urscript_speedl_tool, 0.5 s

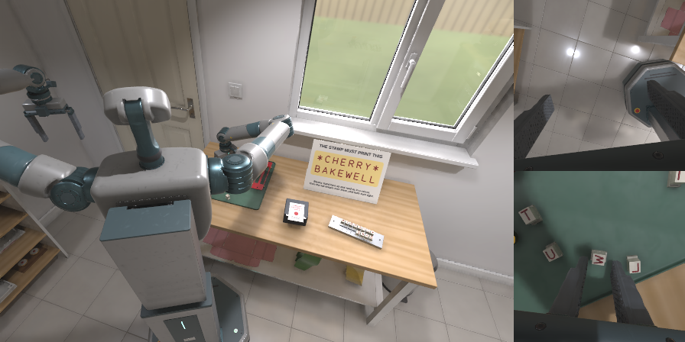R -136 1047 1132, 1 100 -1, -78 0 -63, 32. L -786 656 894, 0 100 0, 98 0 18, 128. Base. Camera 1112, 3 67 74, 100 -4 0

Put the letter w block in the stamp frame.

speedl(in_tool([0.002, -0.001, 0.002, 0.00, 0.00, 0.00]), a=5) # right
rq_move(192) # right
speedl(in_tool([-0.001, 0.001, -0.001, 0.00, 0.00, 0.00]), a=5) # left
rq_move(0) # left
set_base([0.000, 0.000, 0.000])
